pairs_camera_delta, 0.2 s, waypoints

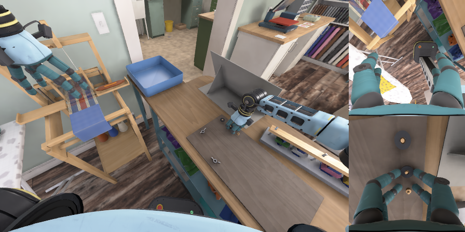R 321 66 655, 1 62 78, 87 -39 31, 23, tips 19 -19 131, 19 20 131, -19 19 131, -19 -18 131. L -324 -78 336, 0 62 78, 99 8 -7, 112, tips 19 66 131, 19 -66 131, -19 -66 131, -19 66 131. Base. Camera 578, 0 -62 -78

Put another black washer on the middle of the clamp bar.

R: position x=+0 y=+0 z=+0 grip=-18 thumb thumb_x=+0 thumb_y=+9 thumb_z=-3 index index_x=+0 index_y=-14 index_z=-5 middle middle_x=+0 middle_y=-12 middle_z=-4 ring ring_x=+0 ring_y=+13 ring_z=-5 | L: position x=+0 y=+0 z=+0 | base forward=+0 left=+0 turn_left=+0.0
